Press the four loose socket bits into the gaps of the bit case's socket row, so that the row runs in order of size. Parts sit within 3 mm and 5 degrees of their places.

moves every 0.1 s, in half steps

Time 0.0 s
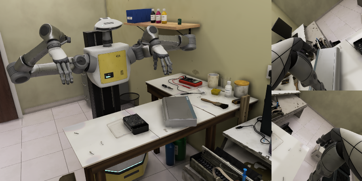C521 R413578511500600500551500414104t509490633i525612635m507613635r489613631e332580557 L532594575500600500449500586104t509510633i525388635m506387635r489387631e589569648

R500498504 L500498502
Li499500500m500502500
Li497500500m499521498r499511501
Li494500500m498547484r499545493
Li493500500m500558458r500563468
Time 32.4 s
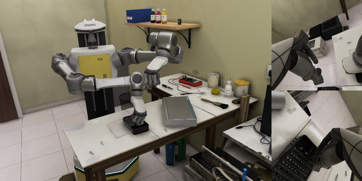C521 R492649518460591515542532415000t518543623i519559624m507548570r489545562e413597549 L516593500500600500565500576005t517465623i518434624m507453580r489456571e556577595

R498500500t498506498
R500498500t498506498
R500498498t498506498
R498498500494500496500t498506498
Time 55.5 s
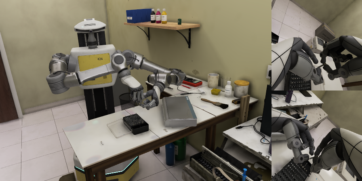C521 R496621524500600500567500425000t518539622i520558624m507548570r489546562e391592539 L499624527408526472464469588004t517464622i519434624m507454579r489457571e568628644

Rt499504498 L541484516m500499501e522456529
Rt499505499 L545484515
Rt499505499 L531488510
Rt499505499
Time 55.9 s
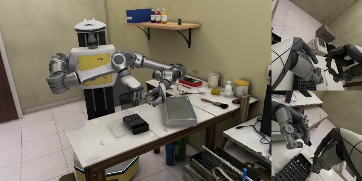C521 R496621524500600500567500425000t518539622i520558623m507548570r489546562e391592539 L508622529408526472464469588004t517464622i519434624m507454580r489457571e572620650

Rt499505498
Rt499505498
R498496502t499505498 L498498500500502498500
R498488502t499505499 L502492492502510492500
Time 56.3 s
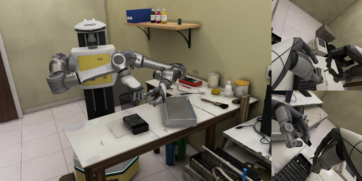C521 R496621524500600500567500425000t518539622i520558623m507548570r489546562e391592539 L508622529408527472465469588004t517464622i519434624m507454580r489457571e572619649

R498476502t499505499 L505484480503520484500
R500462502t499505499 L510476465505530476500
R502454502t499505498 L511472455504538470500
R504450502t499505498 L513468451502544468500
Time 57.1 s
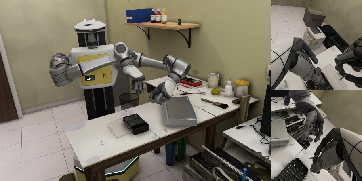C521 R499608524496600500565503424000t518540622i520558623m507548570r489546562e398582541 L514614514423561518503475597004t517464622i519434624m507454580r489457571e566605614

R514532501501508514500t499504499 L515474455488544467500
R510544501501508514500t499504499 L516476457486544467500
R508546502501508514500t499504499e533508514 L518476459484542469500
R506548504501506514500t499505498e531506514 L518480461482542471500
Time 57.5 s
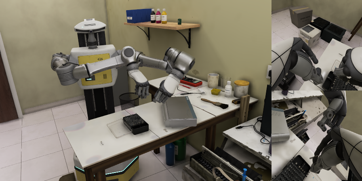C521 R501616524486599502560510421000t518539622i520558623m507548570r489546562e405582544 L519610506446578532528480594004t517464622i519434624m507454580r489457571e556596596

R506546504501506514500t499505498 L520482463480542471500
R506546502501508514500t499505498i500496499 L524484465476544473500
R506544500503508514500t499505498 L528484466475544475500
R504548502503508514500t499505498 L533492474473544478500
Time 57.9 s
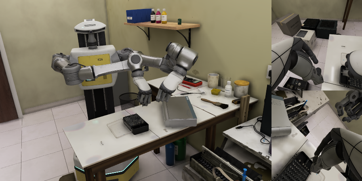C521 R503626524476597504555518418000t518540622i519559624m507548570r489546562e412584547 L525607498472590532553487584004t517464622i519434624m507454580r489457571e546588583

R504546502503508514500t499504499 L535498484473544478500
R504546502501508514500t499504499 L536508502471544482500
R504546502501506514500t499504499 L531514518469544484500
R502548502503506514500t499504498e538508526 L522520537467544486500
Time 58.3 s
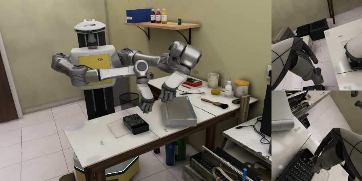C521 R504637524466594508548525416000t518540622i519559624m507548570r489546562e419588552 L533609496492598518576494565004t517464622i519434624m507454580r489457571e545586582

R502546502503506514500t499504498e540494528 L511520545469542490500
R500534502501506510500t499504498i501495497e535492522 L500516542476534495500
R498524502500504506500t499504499e525498521 L498512530484524497500e524524527
R496510500t499505499i501496498 L495504516492512498500e511508513
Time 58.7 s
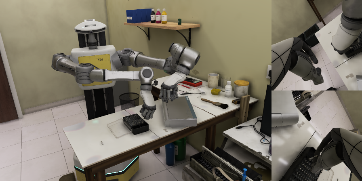C521 R504645524459590511542530414000t518539622i519558624m507548570r489546562e425587556 L536613503500600501589499545004t517464622i519434624m507454580r489457571e553593592

Rt499505498 Le502498504
R498498502500500500500t499505498
Rt499505498
R498498502t498505499
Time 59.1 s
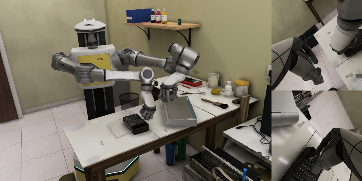C521 R504645524458590511542530415000t518539622i520558624m507548570r489546562e426586556 L535613504500600500590500544004t517464622i519434624m507454580r489457571e554593593

R496500502t498505499
R496508502t498505498
R498516504500500498500t498505498e504500504
R500516504t498505498e504496506 L498498502
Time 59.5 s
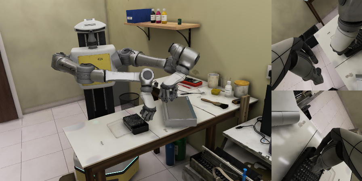C521 R504647524459590512542530415000t518540622i520558624m507548570r489546562e425587556 L535613504500600500590500544004t517464622i519434624m507454580r489457571e554593593

R498510502t498504498e508496504
R496508502t498504498e508498504
R496504500t498505499e506496504
R498500500t498505499e508492506
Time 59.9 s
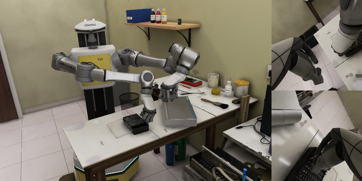C521 R504649524459590511542530414000t518539622i520558624m507548570r489546562e425585556 L536613504500600500590500544004t517464622i519434624m507454580r489457571e554593593

R500500500t498505499e511492509
Rt498505498e511488509
R498498500498500498500t498505498
R496494502486502493500t498505498
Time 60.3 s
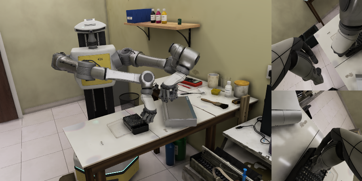C521 R505650524459591511542529414000t518539622i520558624m507548570r489546562e426582557 L536614504500600500590500544004t517464622i519434624m507454580r489457571e554593593

R494496508473500488500t498505498
R493496512465500484500t498504498e471486480
R491498513465500484500t498504499e479486485
R493500510473500488500t498504499
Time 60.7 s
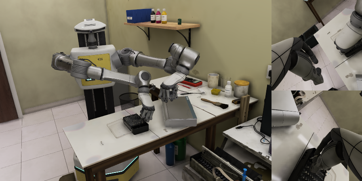C521 R504649524468594490544506410000t518539622i520558624m507548570r489546562e420579553 L535613504500600500590500544004t517464622i519434624m507454580r489457571e554593593

R495502510481500491500t498505499
R496500506490500495500t498505498
Rt498505498
Rt498505498
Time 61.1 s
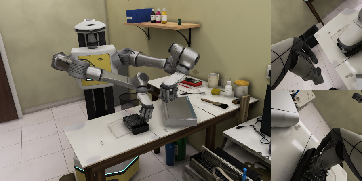C521 R504650525473595482544495410000t518539622i520558624m507548570r489546562e419578552 L536613504500600500590500544004t517464622i519434624m507454580r489457571e554593593

Rt498504499
Rt498503499
Rt499501500i500499500
Rt500499500i500501500
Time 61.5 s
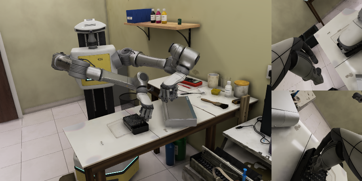C521 R504650525473594482544496410000t518539622i519559624m507548570r489546562e419578552 L535613504500600500590500544004t517464622i519434624m507454580r489457571e554593593

hold
Rt500499500i500501500
Rt500499500i500501500
Rt500496500i500503500
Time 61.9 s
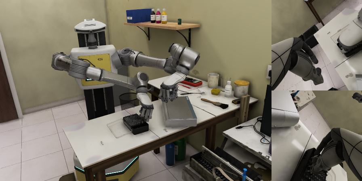C521 R504650525473594482544496410000t518538622i519561624m507548570r489546562e419578552 L535613504500600500590500544004t517464622i519434624m507454580r489457571e554593593

Rt499495500i499504500
Rt499495500
Ri500501500
hold
Rt500498500
hold
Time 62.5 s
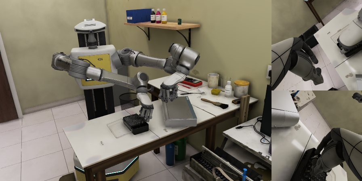C521 R504650525473594482544496410007t517533622i519564624m507548570r489546562e419578552 L535613504500600500590500544004t517464622i519434624m507454580r489457571e554593593

Rt500499500
hold
R496494502
R496488502t500500501
R498480500t500501500i499501499m500500502r500499502
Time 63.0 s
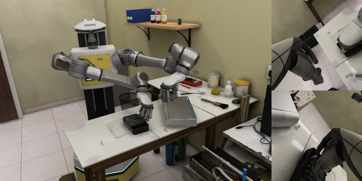C521 R504649525473594482544496410007t517533622i519564624m507548570r489546562e419578552 L536614504500600500590500544004t517464622i519434624m507454580r489457571e554593593

R498476502502500496500t500502500i499502499m500499506r500498505
R496474502509500483500t500503500m500499507r500498507
R492474500518502471500i500501500m500499506r500499506
R490474499524502463500r500499504e432506462
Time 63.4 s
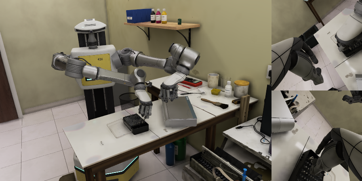C521 R504644526483598488543497410005t517535622i518566623m507547577r489544568e413577548 L536613504500600500590500544004t517464622i519434624m507454580r489457571e554593593

R490476501524502465500m500500502r500500503
R494482502517500477500m499500502r500500502
R496492502507500490500r500500501
hold
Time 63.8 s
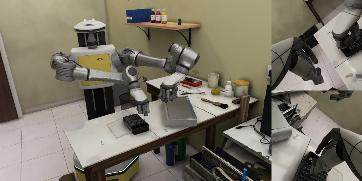C521 R503641526500600500542500409005t517536622i519566624m507546579r489544571e403578543 L535613504500600500590500544004t517464622i519434624m507454580r489457571e554593593

hold
R498506500t500501500i500499500m500501501
R498512498t500504500i500495500
R500516498
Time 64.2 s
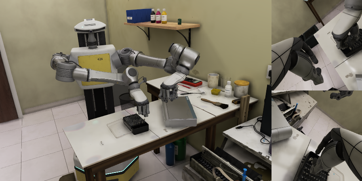C521 R504643526500600500542500409003t517537622i519565624m506547580r489544571e403579543 L535613504500600500590500544004t517464622i519434624m507454580r489457571e554593593

R500514498t501504500i501495500
R498512500t501504500i501495500
R498510502t501504500i501495500
R498510502t501504501i500495500
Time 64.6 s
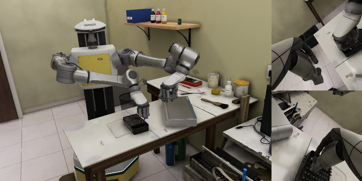C521 R504646525500600500542500409000t518542622i520559624m506547580r489544571e403581543 L535613504500600500590500544004t517464622i519434624m507454580r489457571e554593593

R498510502t501504500
R496510504t501507497i501493496m500500499r500500499
R496510506t502517492i504482489m500500497r500500497
R496512504t502519491i504481488m500500496
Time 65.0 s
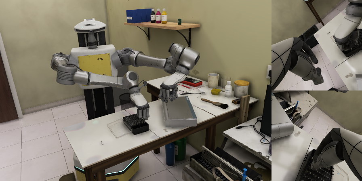C521 R504648526500600500542500409000t519545622i520556623m507547579r489544570e403583543 L535613504500600500590500544004t517464622i519434624m507454580r489457571e554593593

R496512504t503527485i506474480r500500497
R496514502t503527485i506474480m500500497r500500497
R496518502t503527485m500500497r500500497
R498522504t503527485m500500497r500500497
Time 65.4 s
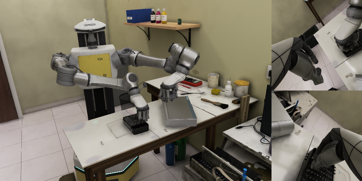C521 R503650526500600500542500409000t519546621i520556623m507547575r489544566e403585543 L535613504500600500590500544004t517464622i519434624m507454580r489457571e554593593

R498520504t503527485m500500497r500501497
R498518504t503527485m500500497r500501497
Rt503527486m500500497r500501497
Rt503527486m500500497
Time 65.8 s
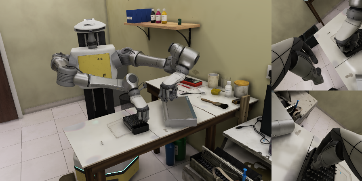C521 R504651526501600499542499409000t519546621i520556623m507547571r489545562e403585543 L535613504500600500590500544004t517464622i519434624m507454580r489457571e554593593

Rt503527486m500501497r500501498
Rt503527486
Rt503527486r500502499
Rt503527486
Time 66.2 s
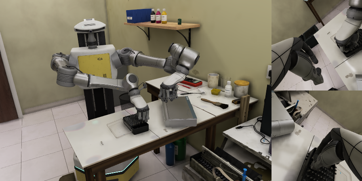C521 R504651525501600499542499409000t519546621i520555623m507548568r489546560e403585543 L535613504500600500590500544004t517464622i519434624m507454580r489457571e554593593

Rt503527486
Rt503527486
Rt503527486
Rt503527486
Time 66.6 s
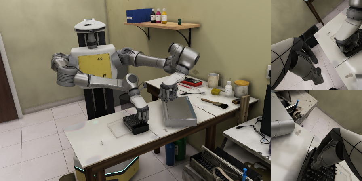C521 R504651525501600499542499409000t519546621i520555623m507548568r489547560e403585543 L535613504500600500590500544004t517464622i519434624m507454580r489457571e554593593

Rt503527486
Rt503527486
Rt503527486
Rt503527486
